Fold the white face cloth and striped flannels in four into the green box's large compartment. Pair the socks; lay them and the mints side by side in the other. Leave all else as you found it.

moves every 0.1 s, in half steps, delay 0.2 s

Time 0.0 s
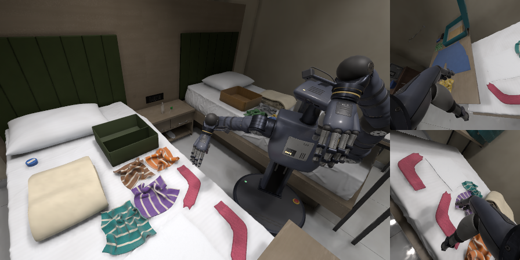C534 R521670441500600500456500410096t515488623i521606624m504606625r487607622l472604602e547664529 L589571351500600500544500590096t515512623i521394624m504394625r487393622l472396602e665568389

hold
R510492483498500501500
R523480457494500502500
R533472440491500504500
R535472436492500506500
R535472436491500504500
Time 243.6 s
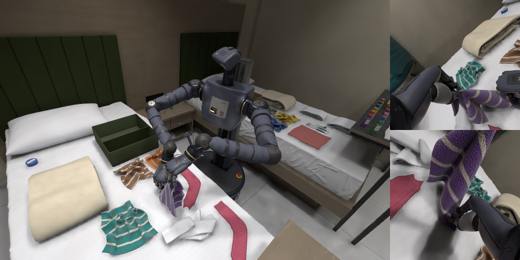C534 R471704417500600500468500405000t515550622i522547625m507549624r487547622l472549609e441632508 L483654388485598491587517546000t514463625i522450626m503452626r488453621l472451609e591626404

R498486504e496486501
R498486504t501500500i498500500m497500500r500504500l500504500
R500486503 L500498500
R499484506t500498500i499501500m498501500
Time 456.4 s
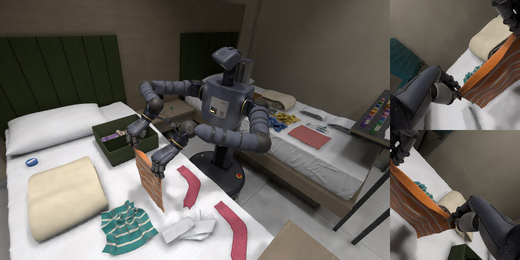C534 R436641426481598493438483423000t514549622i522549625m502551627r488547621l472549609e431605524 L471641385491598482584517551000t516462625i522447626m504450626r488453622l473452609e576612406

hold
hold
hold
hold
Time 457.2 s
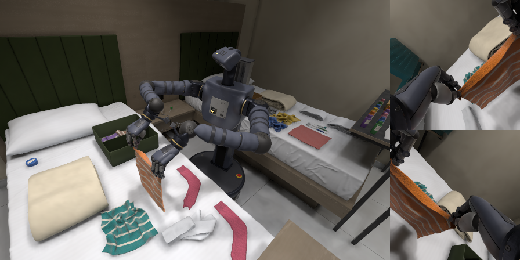C534 R436641426481598493438483423000t514549622i522549625m502551627r488547621l472549609e431605524 L471641385491598482584517551000t516462625i522447626m504450626r488453622l473452609e576612406

hold
hold
hold
hold
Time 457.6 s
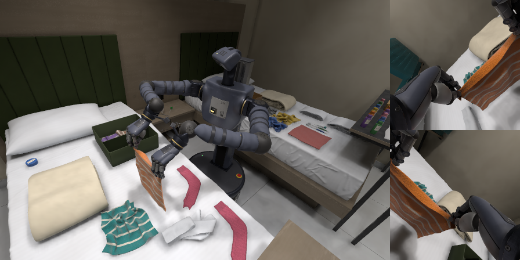C534 R436641426481598493438483423000t514549622i522549625m502551627r488547621l472549609e431605524 L471641385491598482584517551000t516462625i522447626m504450626r488453622l473452609e576612406

hold
hold
hold
R490504497 L492508496498500501500
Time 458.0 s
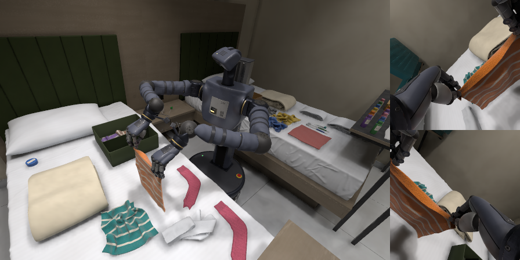C534 R436641426481598493438483423000t514549622i522549625m502551627r488547621l472549609e431605524 L471641385491598482584517551000t516462625i522447626m504450626r488453622l473452609e576612406

R484510494498500501500 L484516492e485500503
R480512492 L479520491498500501500
R480512492498500501500 L479520491
R481512494497500502500 L480522489498500501500
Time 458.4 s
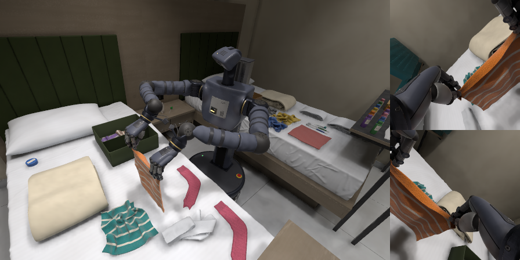C534 R434642425481598492438482423000t514549622i522549625m502551627r488547621l472549609e431606524 L468644384490598482584518551000t516462625i522447626m504450626r488453622l473452609e575612406

R480512492 L480520489
R480510492 L481520491498500504500
R481512494500500503500 L481520491
R490514497 L491518494
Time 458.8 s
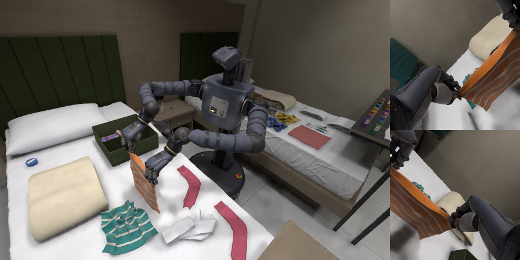C534 R430645423480598491439480424000t514549622i522549625m502551627r488547621l472549609e431607524 L464648382489598481584519551000t516462625i522447626m504450626r488453622l473452609e570614407

R498516501 L499516498
R502518503 L504518502
R502518503 L505518504
R502518503 L504518502
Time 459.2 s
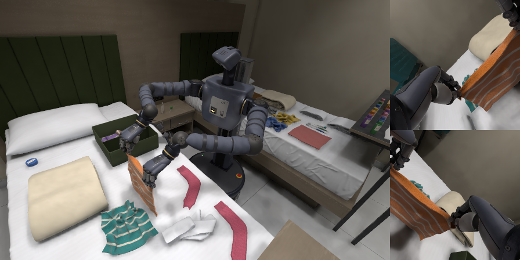C534 R428648422479597491439479423000t514549622i522549625m502551627r488547621l472549609e431609524 L462652381488597481584521551000t516462625i522447626m504450626r488453622l473452609e569616408

R503516505 L504516502
R510514510502502499500 L510514507500500497500
R515512514502502496500 L516512513
R519512516503500498500 L522512517502500496500
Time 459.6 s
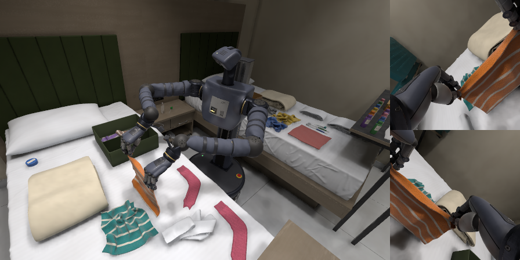C534 R429652423479597491439480424000t514549622i522549625m502551627r488547621l472549609e430611524 L463656382488597481584520551000t516462625i522447626m504450626r488453622l473452609e570619408

R520512518503500498500 L522514517502500496500
R519512516503500498500 L520512515502500496500
R519512516505500497500e499496506 L519512516504500495500e517496496
R519512516505500497500 L520512515504500495500
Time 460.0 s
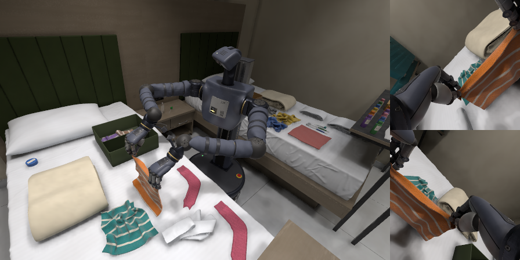C534 R433654426481598493438482423000t514549622i522549625m502551627r488547621l472549609e430612525 L467658385490598482584518551000t516462625i522447626m504450626r488453622l473452609e573620407

R520512518503500498500 L522512517502500496500
R521520519505500497500 L523520518501500494500
R523528523505500497500 L525528522503500493500
R526532523505500497500 L525532522504500495500
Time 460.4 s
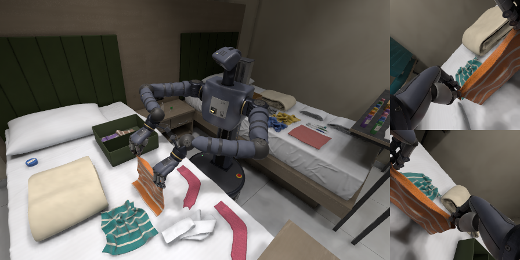C534 R438657430483598495438486423000t514549622i522549625m502551627r488547621l472549609e430612526 L472662389493598484585514551000t516462625i522447626m504450626r488453622l473452609e576620406

R526530523507500495500 L528532522504500495500
R525530522507500495500 L528532522503500493500
R525532522505500497500 L527530520503502493500
R526532523505500497500 L525530522505502494500
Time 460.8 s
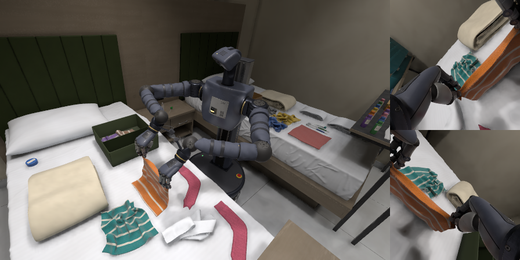C534 R443664435486599500438491422000t514549622i522549625m502551627r488547621l472549609e429615527 L477669394497599486585510552000t516462625i522447626m504450626r488453622l473452609e580623405

R526530523505500497500e500508503 L528530522505500494500
R526530523505500497500e502508499 L528532522504500495500
R526530523505502497500e502512499 L528532522503500493500
R526532523505500494500e501514502 L528532522503500493500
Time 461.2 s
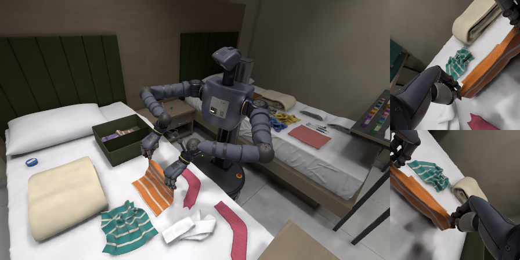C534 R449671440489599503438495422000t514549622i522549625m502551627r488547621l472549609e429618528 L483675399501599489586505552000t516462625i522447626m504450626r488453622l473452609e583625405

R527528520504500495500e502510499 L524528520504500495500
R516518513503500498500 L516518513
hold
hold
